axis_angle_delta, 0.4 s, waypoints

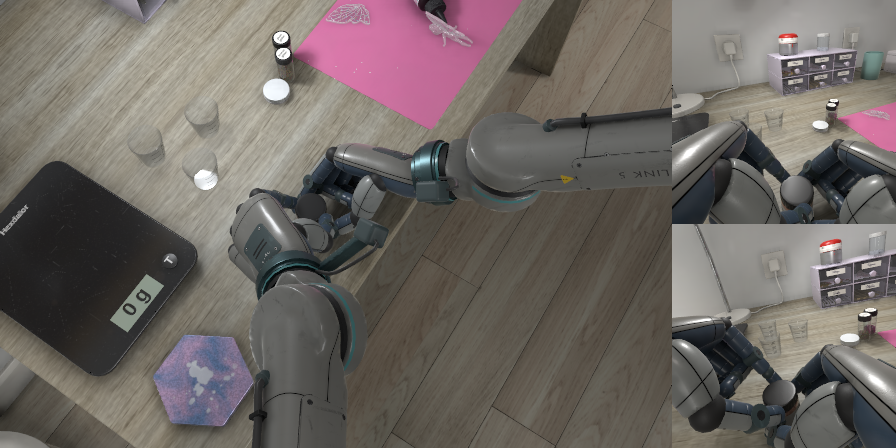R 676 119 17, -1 76 -65, 100 2 2, 4, tips 15 35 122, 14 74 123, 7 33 70, -8 28 64, -17 31 56. L 683 128 40, 22 -54 -81, -96 -28 -8, 10, tips 22 -23 121, 15 -65 123, 7 -33 77, -8 -29 70, -16 -30 60. Camera 392 277 745, 34 -22 -92, -59 -81 -2

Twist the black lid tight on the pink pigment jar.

right position: 0.0 0.2 0.1; rotation: -0.05 -0.17 0.98 0.6; gripper: 0.0; thumb: 0.2 3.7 -2.1; index: 0.5 -3.3 -0.9; middle: 0.0 0.0 0.0; ring: 0.0 0.0 -0.2; little: 0.0 0.0 0.1
left position: 0.2 -0.1 0.2; rotation: 0.02 -0.13 -0.99 11.2; gripper: 0.0; thumb: -0.6 -2.9 -1.1; index: 0.6 3.2 -1.2; middle: 0.0 0.1 -0.5; ring: 0.0 0.0 -0.5; little: 0.0 0.0 -0.1
